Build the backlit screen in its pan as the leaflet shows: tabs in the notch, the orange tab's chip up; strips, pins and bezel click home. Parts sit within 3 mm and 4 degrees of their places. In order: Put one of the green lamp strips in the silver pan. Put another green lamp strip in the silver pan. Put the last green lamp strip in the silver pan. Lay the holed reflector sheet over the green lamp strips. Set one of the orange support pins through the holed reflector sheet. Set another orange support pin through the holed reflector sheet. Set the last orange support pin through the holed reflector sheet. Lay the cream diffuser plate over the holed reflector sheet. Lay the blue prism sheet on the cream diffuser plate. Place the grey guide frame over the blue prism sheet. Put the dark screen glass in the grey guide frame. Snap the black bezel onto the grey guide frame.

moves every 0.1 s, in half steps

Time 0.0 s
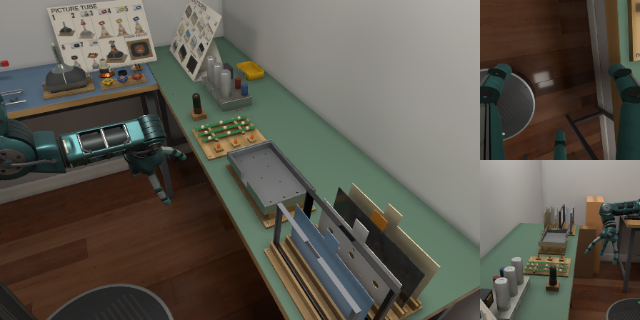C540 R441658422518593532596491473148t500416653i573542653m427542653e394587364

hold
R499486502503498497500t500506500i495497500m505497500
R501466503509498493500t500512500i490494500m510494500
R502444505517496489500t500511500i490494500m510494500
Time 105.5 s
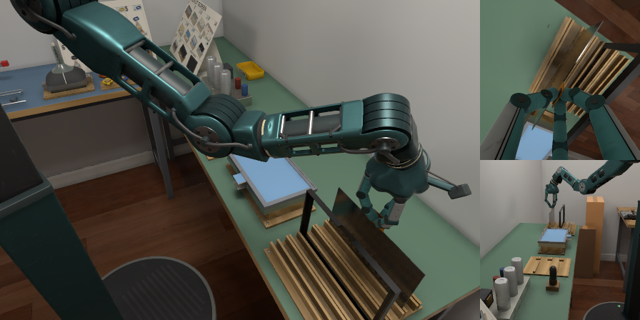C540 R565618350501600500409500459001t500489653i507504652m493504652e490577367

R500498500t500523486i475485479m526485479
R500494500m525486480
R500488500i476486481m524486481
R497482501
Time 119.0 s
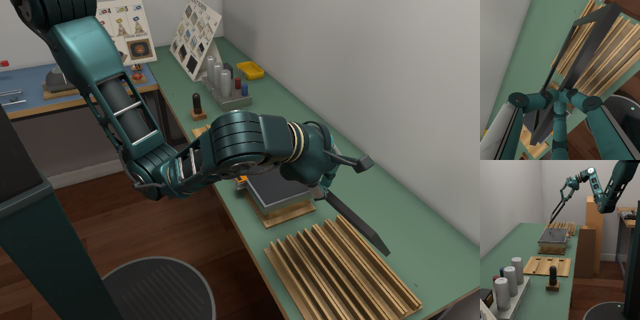C540 R535603357544586527423551462000t500490650i504502652m494503652e459603366

R452520559518498464500
R451528563517498466500
R450534567515498465500
R449540569516500463500
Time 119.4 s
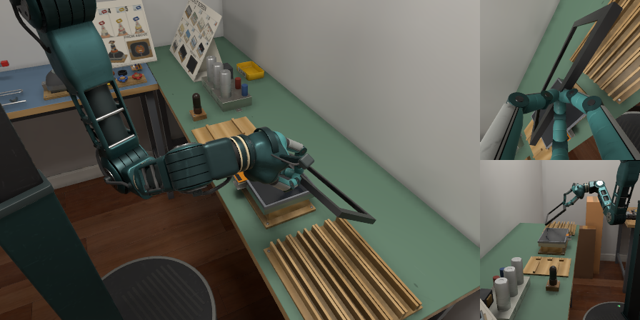C540 R525609371564568537440574469000t500490650i504502652m494503652e438614381

R450544571516502463500
R449548575518502464500
R448550577517502466500
R450552577515504465500
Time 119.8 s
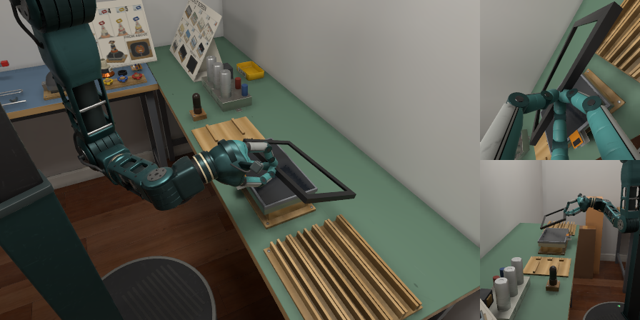C540 R515618387579544542461590480000t500490650i504502652m494503652e416615402

R449556579515506465500
R450556577515506465500
R451556574514506467500
R461548560512506473500
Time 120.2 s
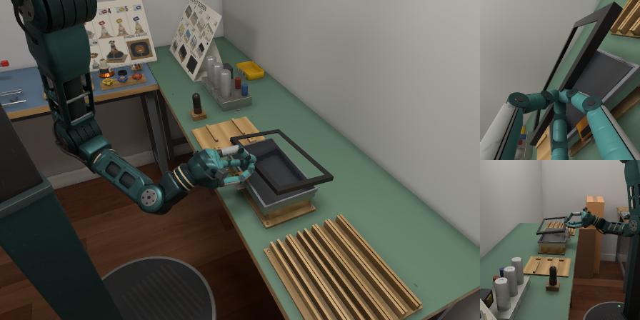C540 R504630403589519542483598492000t500490650i504502652m494503652e400611411

R471536545510506480500t500518488i470483474m529483475
R485518522t500513492i476486481m523487482
R495506507501500496500
hold
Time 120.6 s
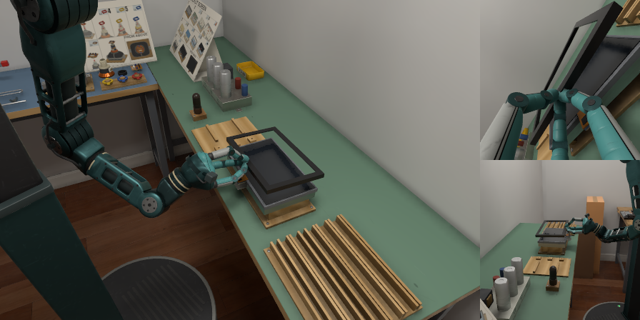C540 R501633408591512541489599495000t500490650i504502652m494504652e396610408

Rt500514492
hold
hold
R501500498500500504500
R501502498499500508500
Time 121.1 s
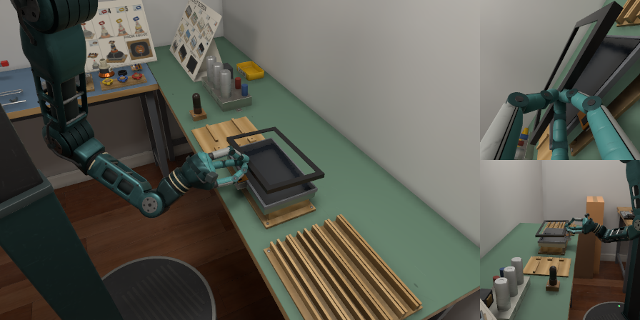C540 R501633407590513541488599495000t500490650i504502652m494504652e396610408

R500504500500500513500
R500504500499500515500
R498504499498500516500
R499506497498500516500
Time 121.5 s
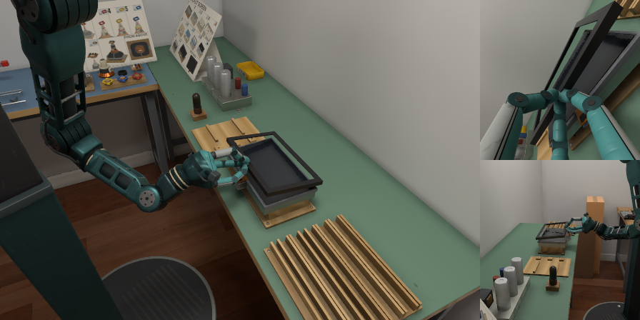C540 R501634407589522541478597494000t500490650i504502652m494504652e394609410

R499508497500500513500
R499508497
R498510499
R498512499
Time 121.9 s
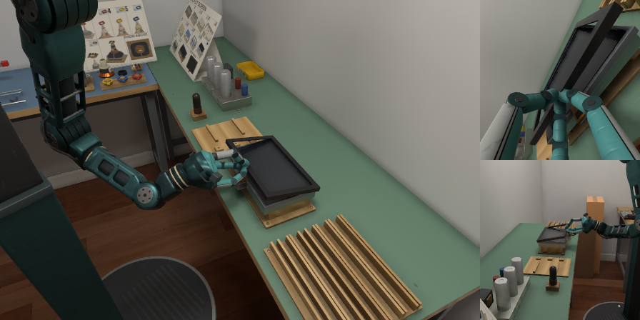C540 R501636407587528541472596494000t500490650i504502652m494504652e394609411

R496510499498500506500
R496508499496500511500
R496506499494500517500
R496506499491500518500
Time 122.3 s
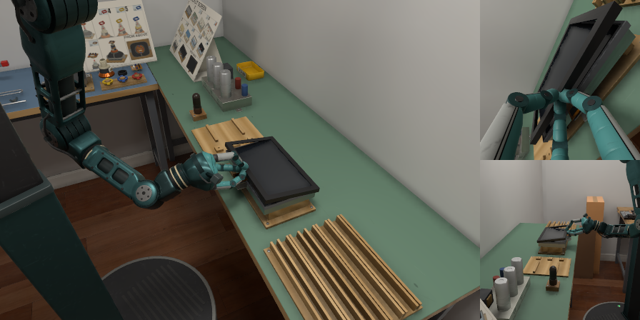C540 R500638407585535540466593491000t500490650i504502652m494504652e393608413

R496506499491500518500
R496504499494500515500
hold
R498500499499500502500t500516491i473484478m526485479
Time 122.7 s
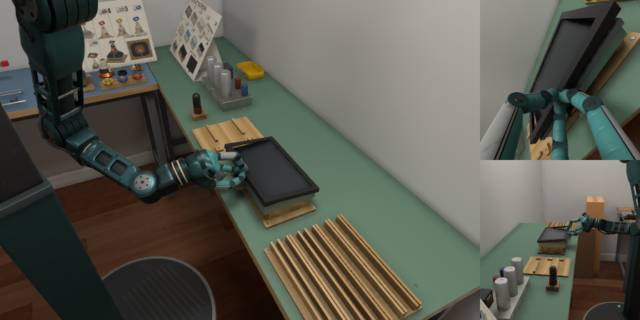C540 R500640406581545538456589487000t500490650i504502652m494504652e391608413

Rt500519488i470483474m529483475
Rt500521487i468481471m531482472
Rt500516490i474485479m525486480
R496500499t500505497i491495494m509495494
R489498494t500499500i501500500m499500500
R469496486t500499500i501501500m499501500
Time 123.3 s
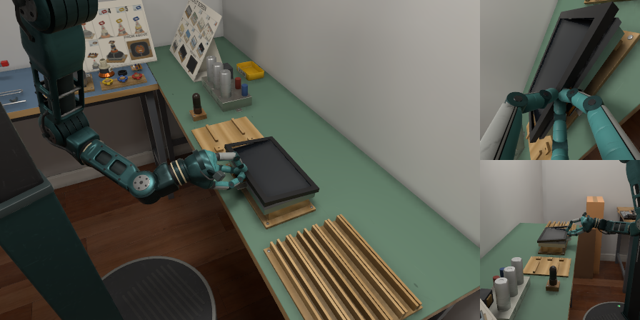C540 R498640406581545538456589487001t500488651i506503653m492505653e392607414

R447494476t500499500i501501500m499501500
R447494476497498501500t500497500i503502499m497502499
R476492485493496508500t500490501i511506499m492505499
R505490493487492512500t500484502i515509500m488507500
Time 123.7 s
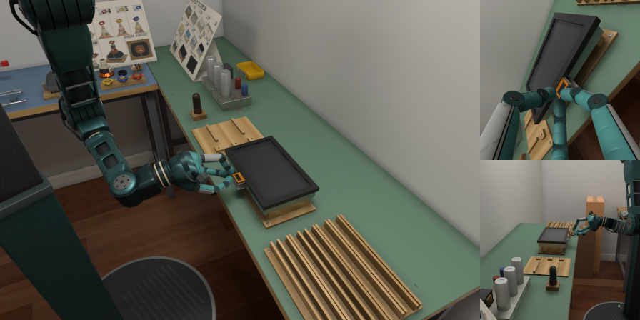C540 R491638402579549537454587483013t500483651i511506652m487507652e399606428

R519484494482488519500t500480502i518510500m484509500
R522478493477484521500t500480501i517510500m483510500
R524476492475484523500t500481500i517510500m483510500
R527478495472486524500t500482500i517510500m483510500
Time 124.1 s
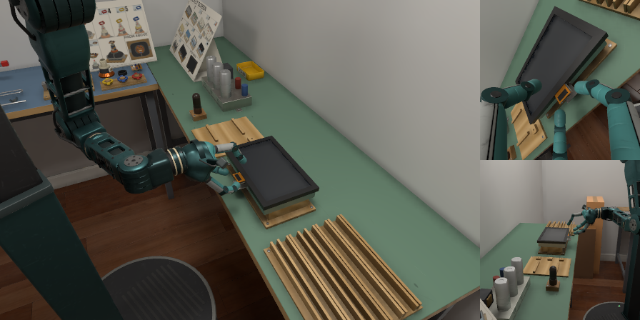C540 R495635400565567535444574464060t500458652i531518652m468518653e398609419

R530480498472486524500t500482500i517510500m484509500
R532482499472486524500t500482500i517510500m484509500
R532486499472486524500t500482500i517510500m483510500
R533488502472488524500t500482500i516510500m483510500
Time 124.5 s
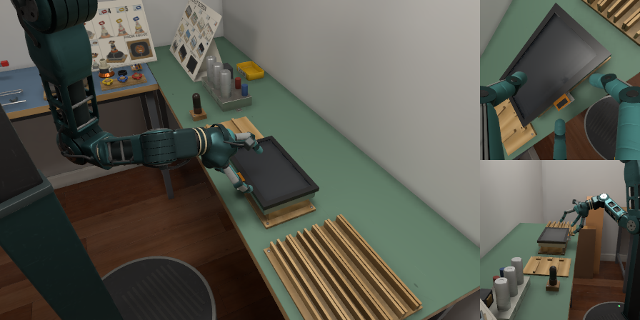C540 R501632400549584525437554444105t500436653i551530653m449530653e404613405

R537492505472488524500t500482500i516509500m483510500
R540494508472488524500t500484500i516509500m484509500
R543498512472488524500t500488499i514508499m486508499
R544498514472490524500
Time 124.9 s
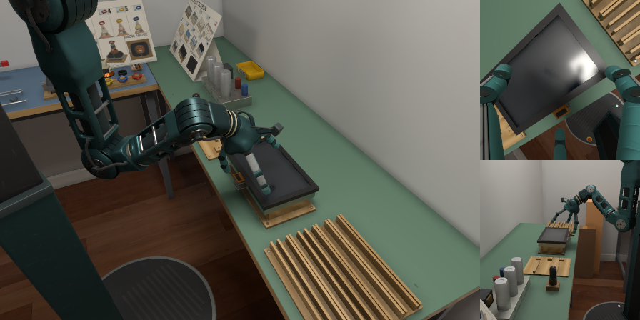C540 R509631401532594510436529429148t500416652i570541652m429541653e422616395

R546498515470490523500t500498500
R546500515470490523500i502501500
R545502517470490523500
R541500517473492520500
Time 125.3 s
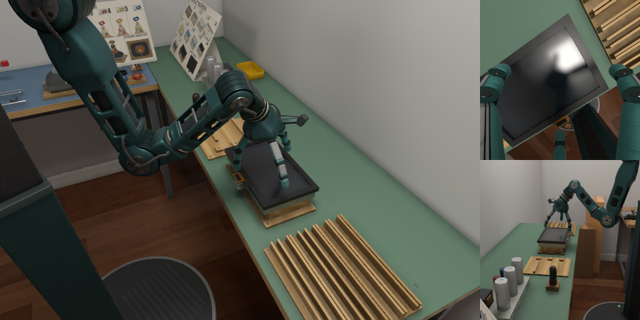C540 R519631404515598490438501421148t500415653i573542652m427542652e443614395

R533498514479492516500
R522498510485494512500
R511498504
R504500501497500501500
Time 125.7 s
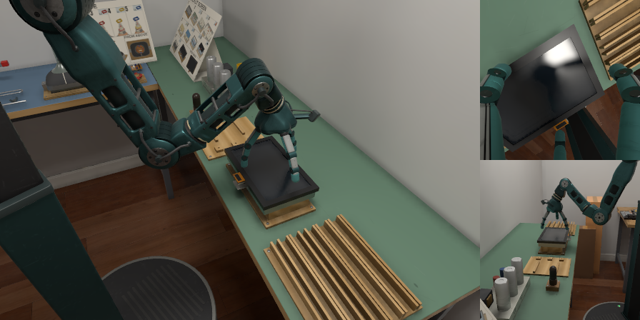C540 R523631406509598481441490420148t500415653i573542652m427542652e453611398

hold
hold
R500510500
R498518499
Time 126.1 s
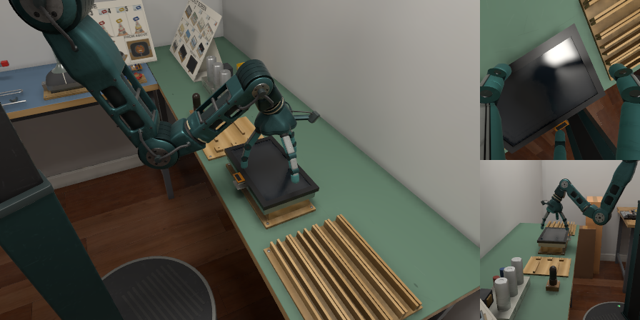C540 R523632406509598481441490420148t500415653i573542652m427542652e453611398

R498526499
R498528499
R500526500
R500524500
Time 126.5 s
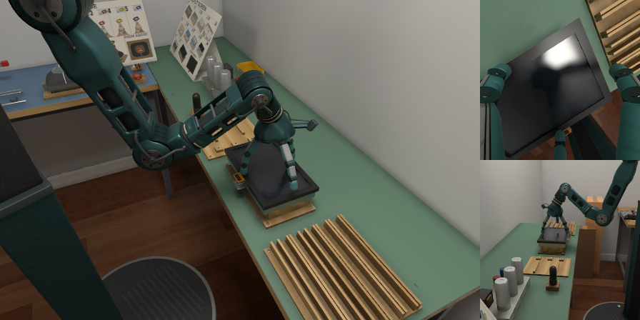C540 R522638406509598481441490420148t500415653i573542652m427542652e450612397

R500522500
R500524500
R497528501
R497530501m501499501
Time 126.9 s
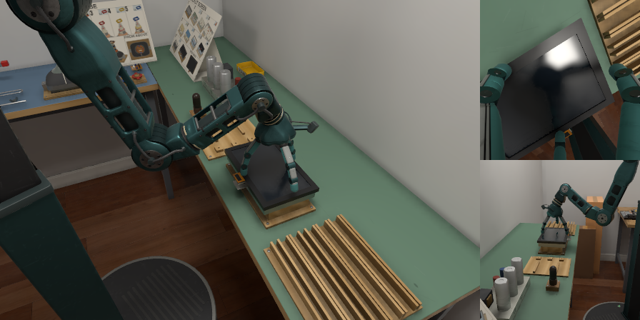C540 R523638406508598483441491420148t500416653i573542652m426543651e450612397

R497530501
R497530503496500499500m502499502
hold
hold
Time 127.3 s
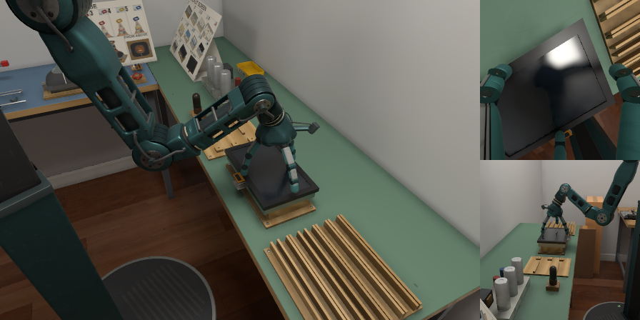C540 R523638406508598485442492419148t500416653i573542652m426543652e451612397

R495518502m503498502
R495506502
R494488500495502496500
R493470495498502495500
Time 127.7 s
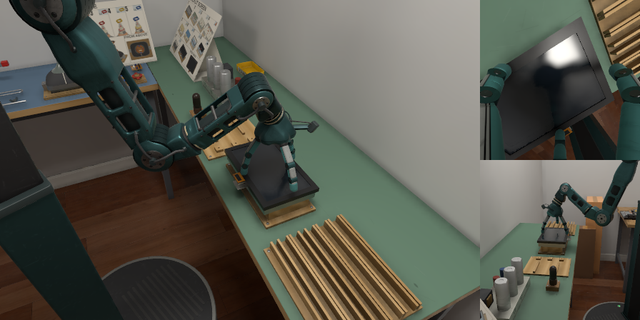C540 R522637406508598483441491420148t500415653i573542652m428542653e450612397

R493458485503506491500
R490458475511510487500m499501499
R485468465519516484500
R483474460522518481500
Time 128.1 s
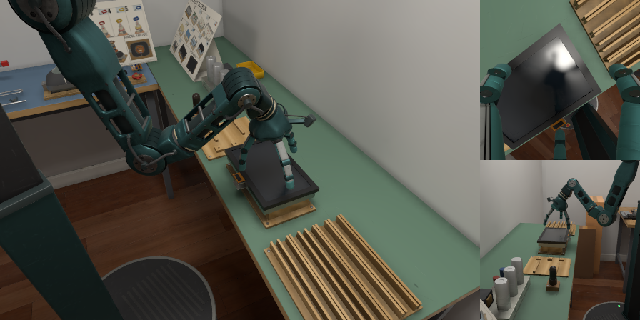C540 R520629400517598492434505425148t500415653i573542652m428542653e447613394

R480480456522518481500
R480482456522518481500
R480484456524520481500
R479486458524520481500
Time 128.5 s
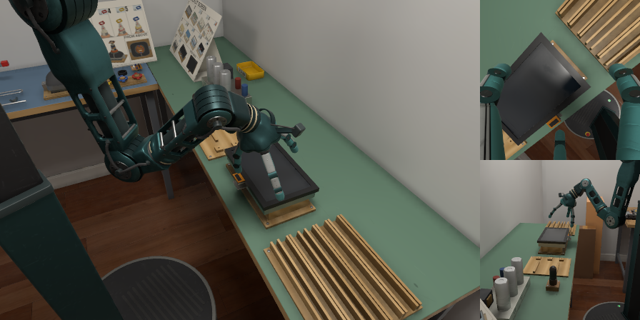C540 R516625391531595506426528438148t500415653i573542652m427542653e437615391

R479488458523520479500
R481490459521520478500
R480490461522520480500
R478488462522520480500
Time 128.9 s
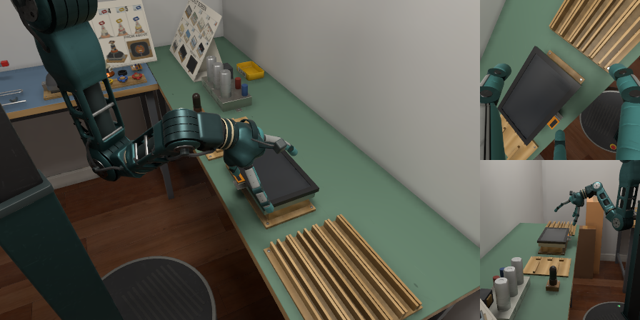C540 R512622383546587516424548456148t500415653i573542652m427542653e426616393

R480488463520520480500
R482490463520518482500
R485494471516514485500
R489496479512510490500
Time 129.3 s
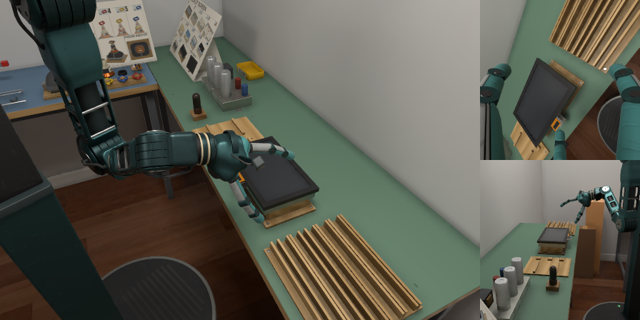C540 R509620376559578521427563473148t500415653i573542652m427542653e419616398

R493498489507506494500
hold
hold
hold
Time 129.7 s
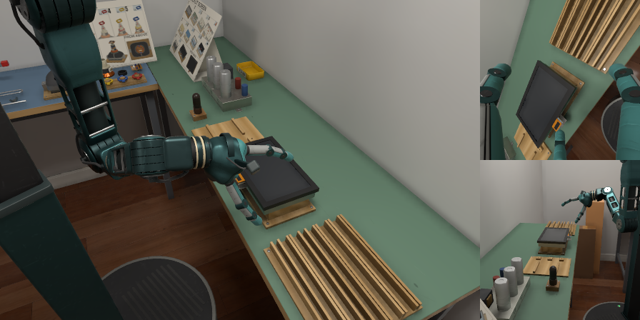C540 R509619375561576522428565475148t500415653i573542652m427542653e418616400

hold
hold
hold
hold
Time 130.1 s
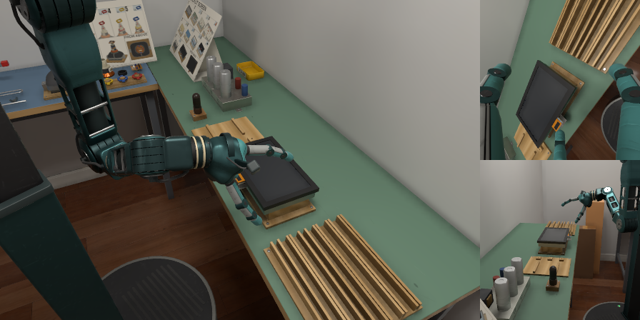C540 R509619375561576522428565475148t500415653i573542652m427542653e418616400

hold
hold
hold
hold
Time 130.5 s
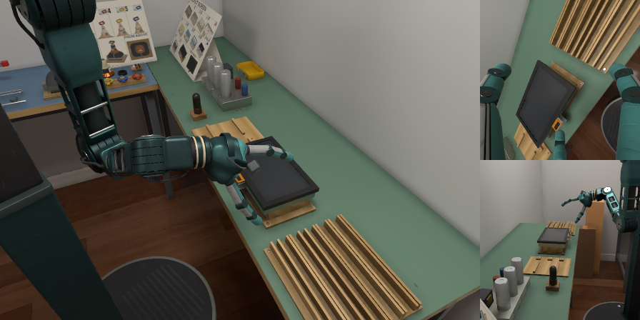C540 R509619375561576521428565475148t500415653i573542652m427542653e418616400

done
